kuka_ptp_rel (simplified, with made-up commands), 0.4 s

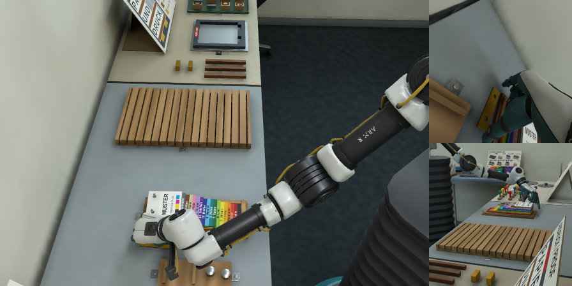R joints 34 16 40 -30 -58 43, 524 -505 829, -27 -28 -92, 72 -70 1, 68, tips 15 -10 124, 16 103 125, 6 43 75, -10 41 66, -21 39 60. Torso joints 438. Base. Camera 747 57 1853, -41 -54 -74, -79 61 0

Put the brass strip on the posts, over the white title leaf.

PTP_REL {A1 0.26, A2 -0.07, A3 -2.34, A4 -1.17, A5 2.00, A6 1.66}
GRIP(68.0)
